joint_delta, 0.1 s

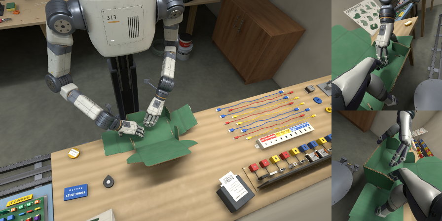R joints -6 22 -30 102 48 -64 -60, 324 -65 15, 1 2 -100, 11 99 3, 96, tips 16 -10 122, 21 104 125, 4 107 125, -12 107 122, -29 105 102. L joints -27 15 -22 119 25 -54 -18, 266 59 48, -12 -16 -98, -76 65 -1, 96, tips 14 10 123, 21 -104 125, 4 -107 125, -13 -107 122, -28 -103 103. Torso joints 847. Base. Camera 874 -139 1002, -52 26 -81, 35 93 7

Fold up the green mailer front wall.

R504497494481493497497490t500502500i500502500m502492503r500500500l500499500 L525450493497378408597500t496496500i500498500m500500500l500499499 B500500500
